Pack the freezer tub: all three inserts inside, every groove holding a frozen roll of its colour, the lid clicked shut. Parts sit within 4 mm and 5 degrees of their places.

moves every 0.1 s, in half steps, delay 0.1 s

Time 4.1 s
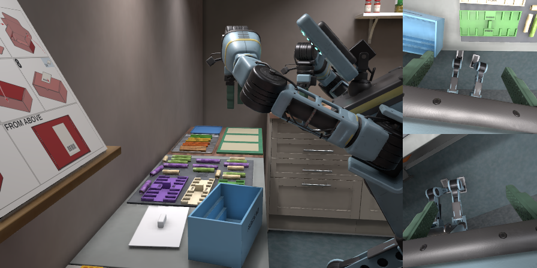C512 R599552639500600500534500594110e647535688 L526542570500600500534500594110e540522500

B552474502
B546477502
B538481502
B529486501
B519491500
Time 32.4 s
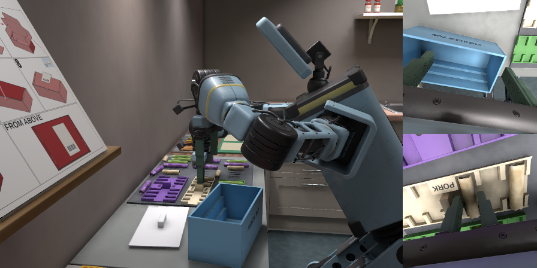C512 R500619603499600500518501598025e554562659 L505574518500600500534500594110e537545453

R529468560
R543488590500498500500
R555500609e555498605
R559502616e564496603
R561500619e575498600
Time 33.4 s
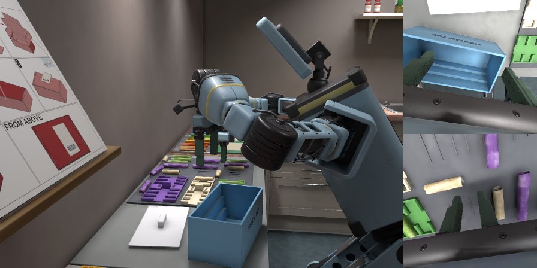C512 R525612654499600499515501599025e587559703 L505573518500600500534500594110e537545453

R556500614e594500545
R554502605502498499500e586498535
R539502579
R524502549
R511502523
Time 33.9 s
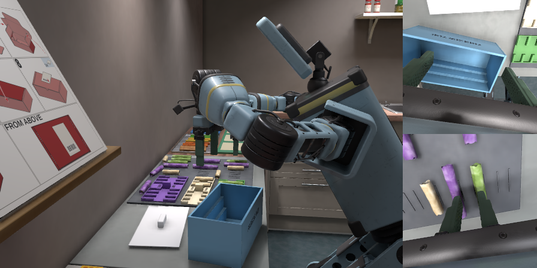C512 R540613683499600500514500599025e611558715 L505574518500600500534500594110e537545453

hold
hold
hold
hold
R498510501500500500503
R498522501
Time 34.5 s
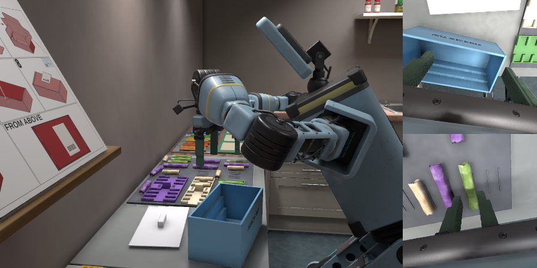C512 R541613686500600500514500599025e613559715 L505573518500600500534500594110e537545453

R498538500
R500548500
R500542500
R502528500
R500514500
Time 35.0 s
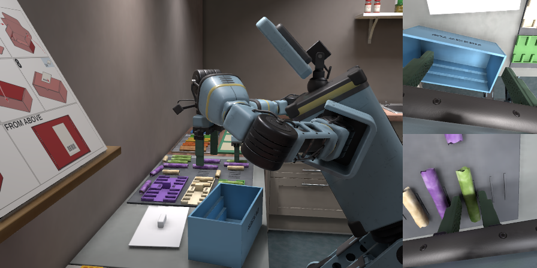C512 R541623686500600500514500599028e613562715 L505573518500600500534500594110e537545453

hold
R500500500
hold
R500500500500500500491
hold
hold
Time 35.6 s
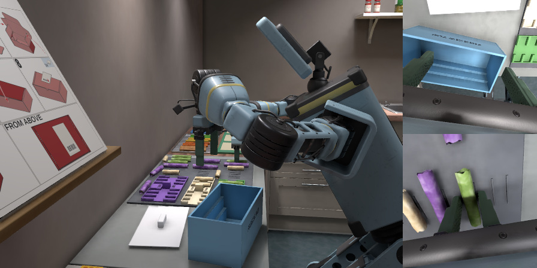C512 R541624686500600500514500599021e613563715 L505573518500600500534500594110e536545453

hold
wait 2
R500484500
R499464498
R498448489e498474501
R496444474e486474497
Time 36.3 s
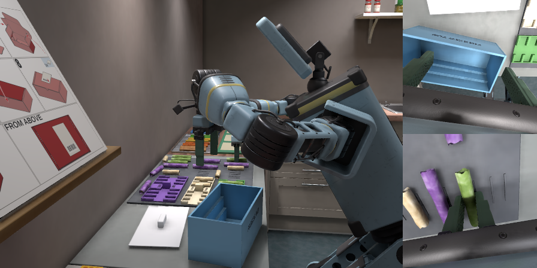C512 R541621686500600500514500599019e613562715 L505573518500600500534500594110e537545453

R490458444
R485480414
R482496391
R481498380e421500467
R480500376e417498460
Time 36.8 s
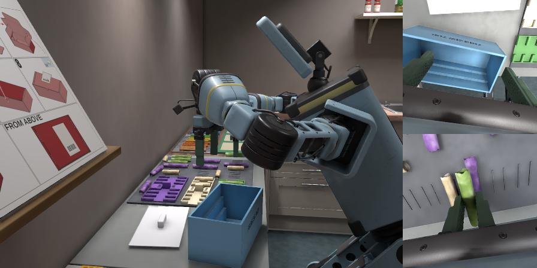C512 R538612668500600500514500599019e602559711 L505574518500600500534500594110e537545453

R480500376500500502500e413500449
R480500376e413500441
R481502379e415502433
R482502383498500500500e424504431
R484504394e434504431
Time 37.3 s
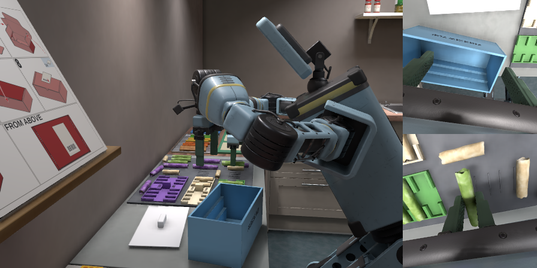C512 R533612634500600501514499599019e578559697 L505574518500600500534500594110e536545453

R488512421
R491518451
R495512478
R499504496
hold
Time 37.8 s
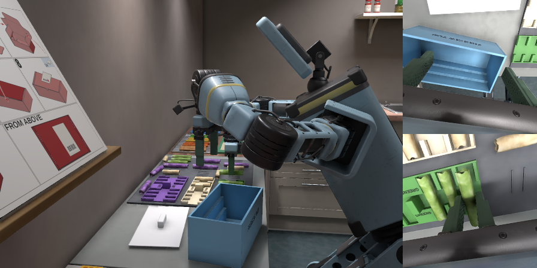C512 R530615616500600500514500599019e567561684 L505574518500600500534500594110e537545453

hold
R502508500
R501516502
R501528502
R500536500
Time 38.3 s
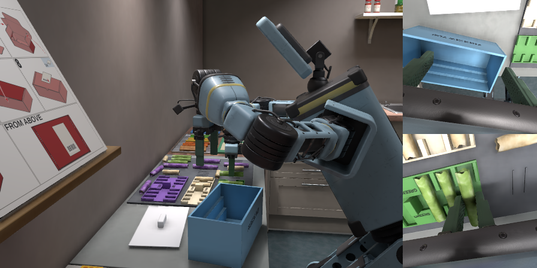C512 R530617616500600500514500599019e567562684 L505573518500600500534500594110e537545453

R500532500
R500522500500498500500
hold
hold
hold
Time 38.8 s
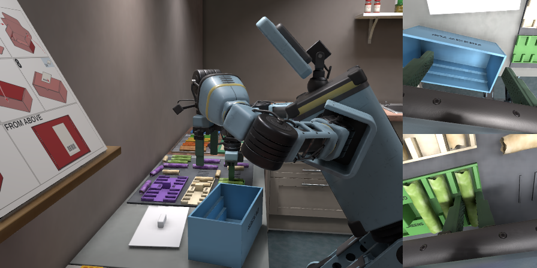C512 R530623616500600500513500599019e567566684 L505573518500600500534500594110e537545453

R500500500500500500506
hold
hold
hold
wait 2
R500482500
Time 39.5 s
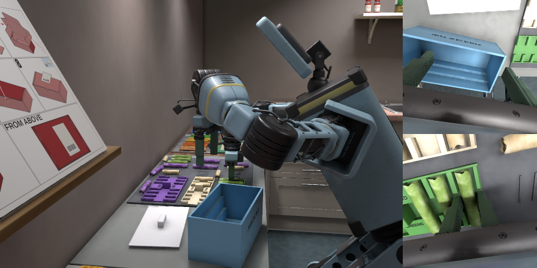C512 R530623616500600500513500599025e567566684 L505573518500600500534500594110e537545453

R500464502
R501450513
R505450530e515464524
R510468562
R515490592500502500500
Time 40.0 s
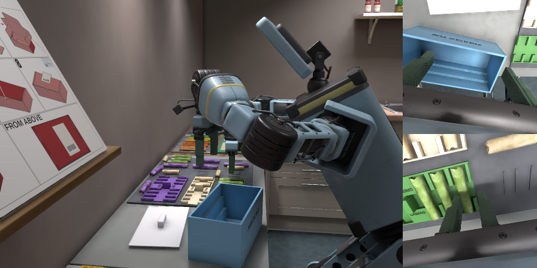C512 R531613620499600500513500599025e569560687 L505574518500600500534500594110e537545453

R520498616
R522500626
R522502624e586496561
R519504613500502498500e579494549
R513502583
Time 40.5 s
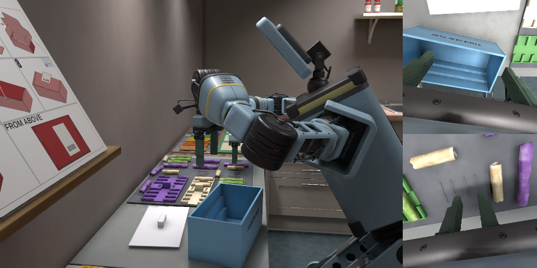C512 R536613652499600500515501599025e590559705 L505573518500600500534500594110e537545453

R509502551
R505500524502500500500
hold
R500500500
hold
R498502500
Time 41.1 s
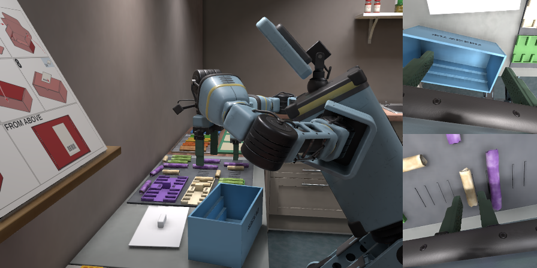C512 R538613662500600500515500599025e599559710 L505573518500600500534500594110e537546453

R498510500
R499522498500498500500
R500538498
R500548500
R500542500
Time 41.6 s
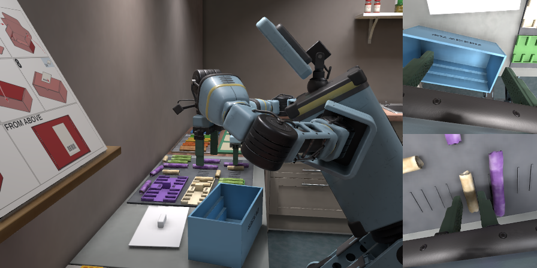C512 R538619662500600500514500599025e599561710 L505573518500600500534500594110e536545453

R500528500
R500514500
hold
hold
hold
R500500500500500500494
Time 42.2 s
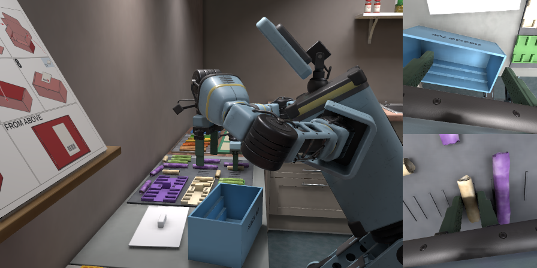C512 R537624662500600500514500599025e599564710 L505573518500600500534500594110e536545453

hold
hold
hold
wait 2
R500482500
R499462498
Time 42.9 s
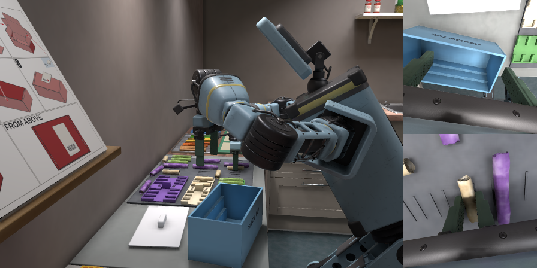C512 R538624662500600500514500599020e599564710 L505573518500600500534500594110e536545453

R492446490e490470498
R481442475
R461460448
R443484421500502500500
R430498404
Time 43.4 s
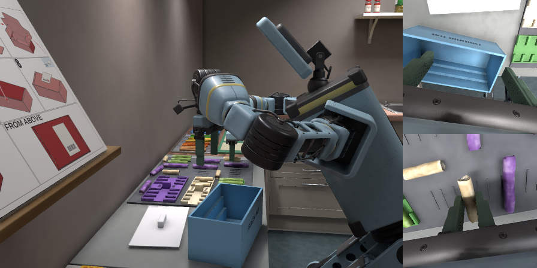C512 R531612654500600500514500599020e592559707 L505573518500600500534500594110e536545453

R426500396e404498420
R424500394500502500500e411494414
R424500394e416498402
R428504397500502502500e430502404
R434506406e440502404
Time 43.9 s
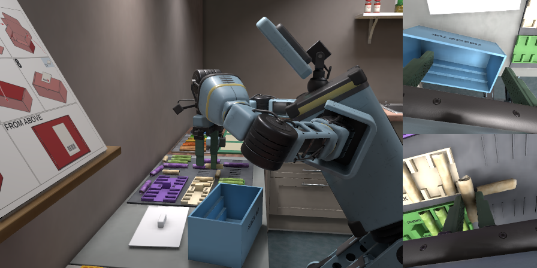C512 R511612625500600500516500599020e567559684 L505573518500600500534500594110e536545453

R450512431
R469518458
R484514482
hold
R500500502
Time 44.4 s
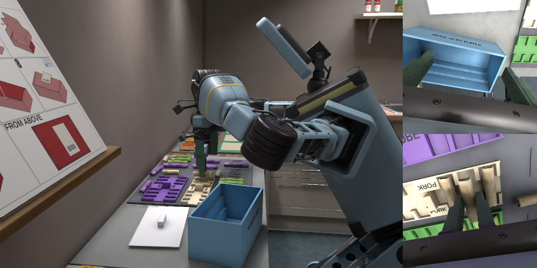C512 R501615611499600500517500599020e557560666 L505573518500600500534500594110e536546453

hold
hold
R498508500499502498500
R498516500
R500528500
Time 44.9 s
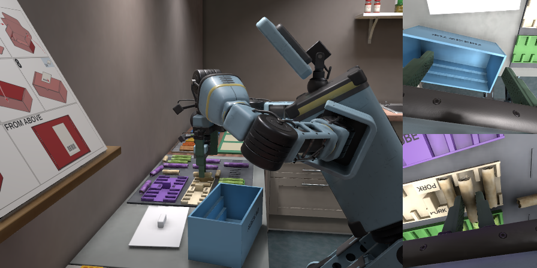C512 R501616612500600499518501598020e557561666 L505573518500600500534500594110e536546453

R500536500
R500532500
R500520500
hold
hold
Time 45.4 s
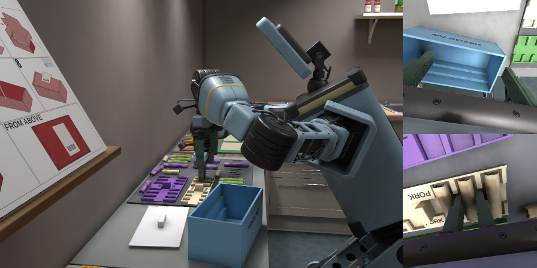C512 R501623612500600499518501598020e557565666 L505573518500600500534500594110e536546453

R500500500
hold
R500500500500500500505
hold
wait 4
R500482500
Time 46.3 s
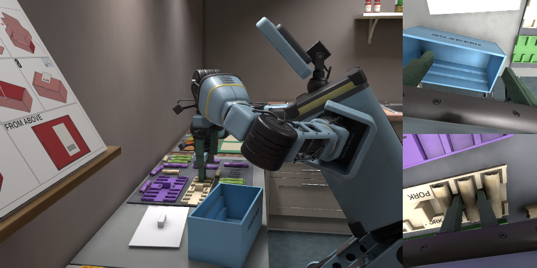C512 R501623612500600499518501598025e557565666 L505573518500600500534500594110e536546453

R500460500
R500432500e498458501
R498412500
R498400500
R500402500
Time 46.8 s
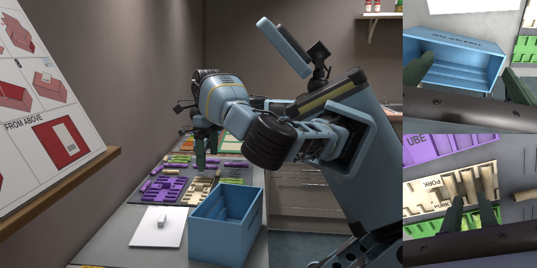C512 R501607612500600499518501598025e557557666 L505573518500600500534500594110e536545453

R500422500
R500448500
R500476500
R500492500
R500500500
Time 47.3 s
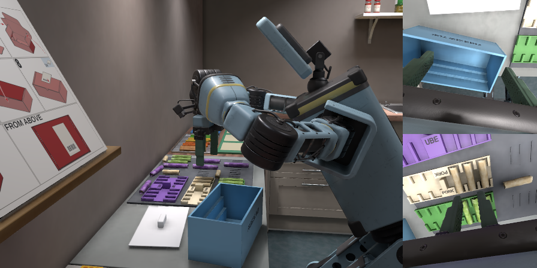C512 R501592612500600499517501598025e557549665 L505574518500600500534500594110e537545453

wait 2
B500500506
B500500517
B500500530
B500500541
B500500551
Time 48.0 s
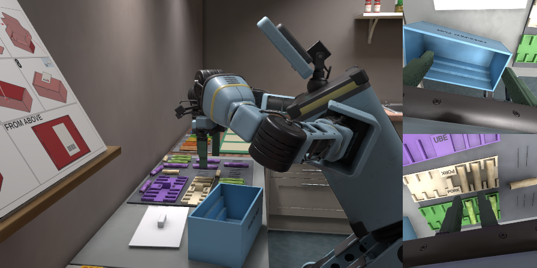C512 R499592605500600499513501599025e552549662 L507573512500600500529500596110e542545449

B500500560
B500500567
B500500572
B500500575
B500500577
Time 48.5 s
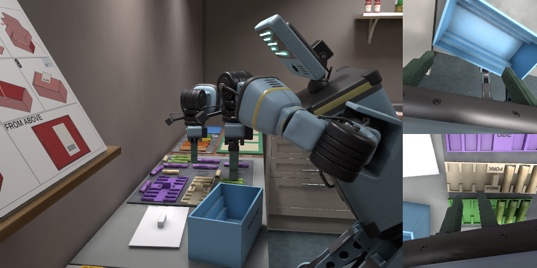C512 R494592574500600499489501599025e533549641 L524573485500600500506500600110e572545432

B500500576
B500500573
B500500568
B500500562
B500500554
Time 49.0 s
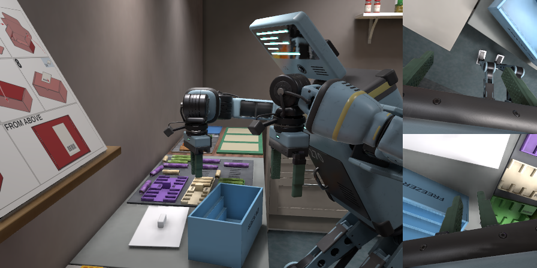C512 R498592536501600500462500593025e516549611 L551573459500600500478500598110e613545421

B500500544
B500500532
B500500521
hold
hold
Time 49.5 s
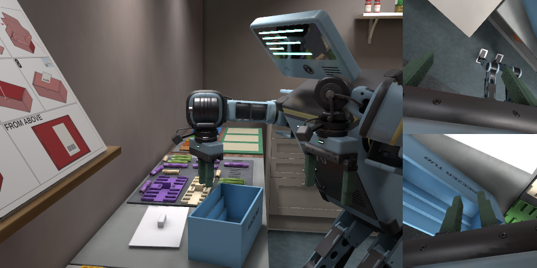C512 R505592517501600500448500586025e511549593 L569573448499600500464500593110e635545421

hold
hold
hold
R500500518500502500500
R500500545500506500500
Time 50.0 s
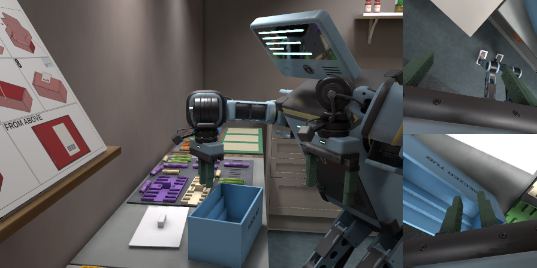C512 R505592517501600500448501586025e511549593 L569573448500600500463500593110e635545421

R499500582498512500500
R500500613498516500500
R500500631500518500500e484502628
R501500638502518500500e496502633
R500500640500518498500e508504640
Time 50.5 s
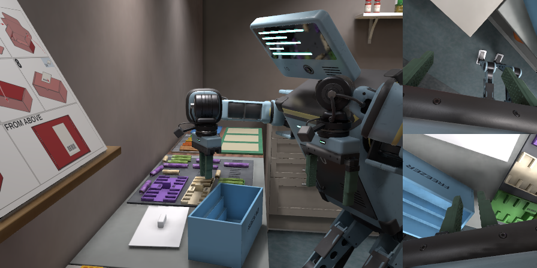C512 R505592540500600499458501591025e506551618 L569573448500600500463500593110e635545421

R500502640500520498500
R500500640500520498500
R500502640502518499500
R500502640502518500500
R502500640502520500500
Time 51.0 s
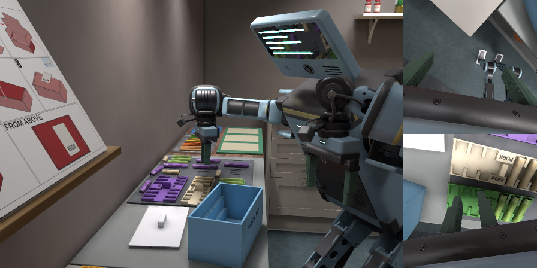C512 R505592578500600499475501597025e513553655 L569574448500600500463500593110e636545421

R503500638502520499500
R501500638500520498500
R499500637500518500500
R501500638502518500500
R501500638502520499500
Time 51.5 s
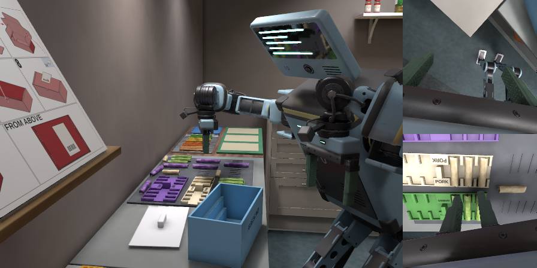C512 R505592616500600498493502600025e537555686 L569574448500600500463500593110e636545421

R501502638502520499500
R499500637502518500500e600502548
R500502633502518500500e590508537
R500514615502516500500
R500530588502512500500
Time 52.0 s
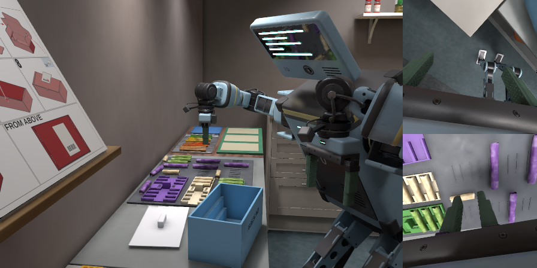C512 R505593653500600499511501599025e565555700 L569574448500600500463500593110e635546421

R500564551
R501588521500502500500
R501580504
R500554500e500504500
R500526498e498508500
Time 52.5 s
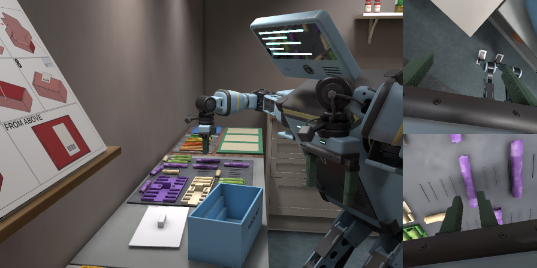C512 R505609666500600499517501599025e574555703 L569573448500600500463500593110e635545421

hold
hold
hold
R498510500500502500504
R496522501500504500500
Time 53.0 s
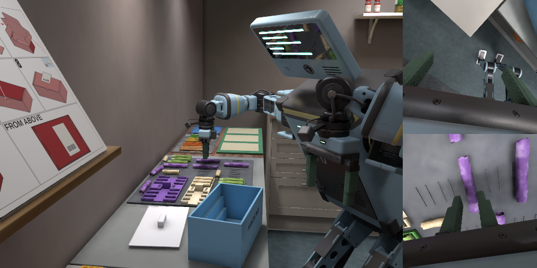C512 R505613666499600499517501599025e574556703 L569573448500600500463500593110e635545421

R496538501
R498550500
R500544500
R502530500
hold
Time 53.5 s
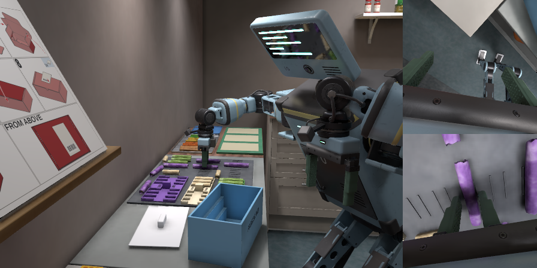C512 R504623666500600499519501598029e572555702 L569573448500600500463500593110e635545421

R500504498
hold
R500500500
R500500500498500500491
hold
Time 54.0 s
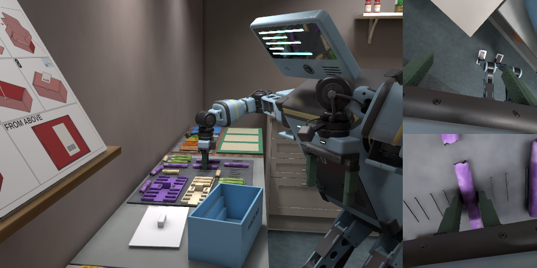C512 R504625666499600499519501598029e572555702 L569573448500600500463500593110e635545421

hold
hold
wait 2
R500480500
R499458498
R492444484
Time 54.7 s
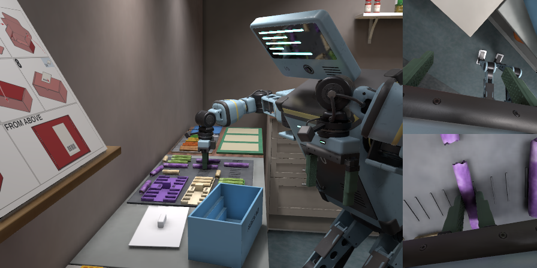C512 R504623666500600498519502598020e573555703 L569573448500600500463500593110e635545421

R482444465
R463464432500498500500
R447488401
R439500383500498500500
R436500378
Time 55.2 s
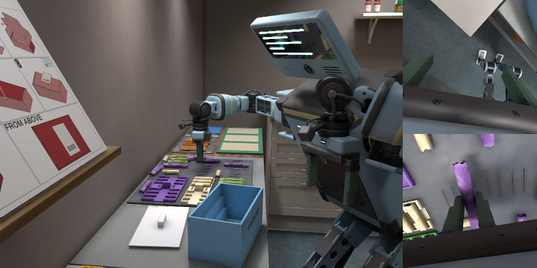C512 R497612652500600498518502598020e560556699 L569573448500600500463500593110e635545421

R436500376500498500500e385504430
R436502376e390502417
R435500376500498502500
R436502376
R438502381500498502500
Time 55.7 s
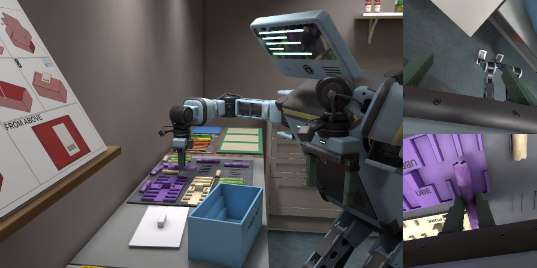C512 R479612618500600499516501599020e529558678 L569574448500600500463500593110e635545421

R442504390500496502500
R456512416
R473520447e473502447
R487516476
hold
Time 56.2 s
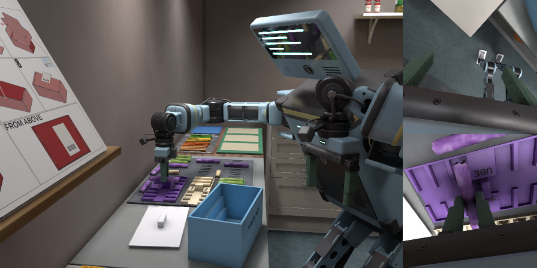C512 R466615593500600499514501599020e514560655 L569574448500600500463500593110e635545421

hold
hold
hold
hold
R502506500
R504514499500500498500
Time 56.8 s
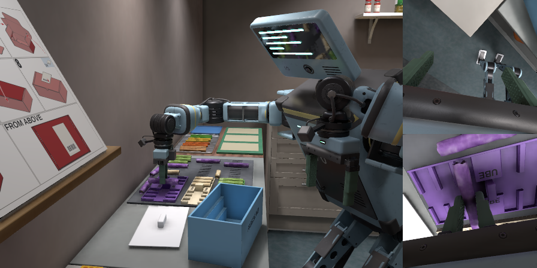C512 R466615592499600499514501599020e513559654 L569573448500600500463500593110e635545421

R502526499
R500534500
R500530500
R502520500
R500510500
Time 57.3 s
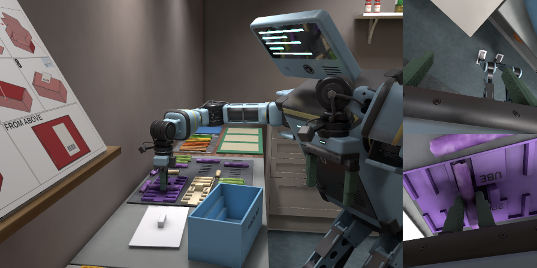C512 R466622592500600499514501599020e513562654 L569573448500600500463500593110e635545421

hold
R500500500
hold
R500500500500500500505
hold
hold
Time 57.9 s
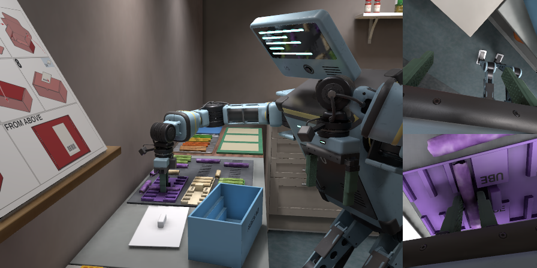C512 R466623592500600499514501599025e513563654 L569573448500600500463500593110e635545421

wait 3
R504500499
R511500498
R513500499
R513500499
R511500498
